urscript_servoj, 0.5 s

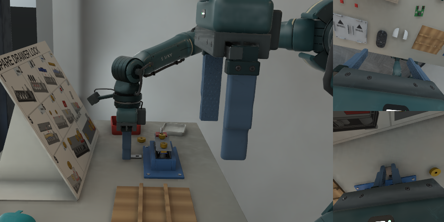R joints 86 35 -102 76 -89 75 -139, 542 -210 13, -1 0 -100, 1 -100 0, 17. L joints -31 128 35 99 121 -83 28, 438 342 253, 0 0 -100, 0 -100 0, 110. Torso joints 348. Base. Camera 521 709 360, -8 -97 -25, -100 7 5
servoj([1.4974, 0.6065, -1.7861, 1.3304, -1.5596, 1.3096, -2.4223]) # right
rq_move(216) # right
servoj([-0.5357, 2.2275, 0.6050, 1.7268, 2.1139, -1.4569, 0.4882]) # left
rq_move(0) # left
set_torso([0.348])
set_base([0.000, 0.000, 0.0000])

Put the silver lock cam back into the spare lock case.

servoj([1.5449, 0.6241, -1.7663, 1.3621, -1.5386, 1.3630, -2.4142]) # right
rq_move(232) # right
set_base([0.000, 0.000, -0.0001])
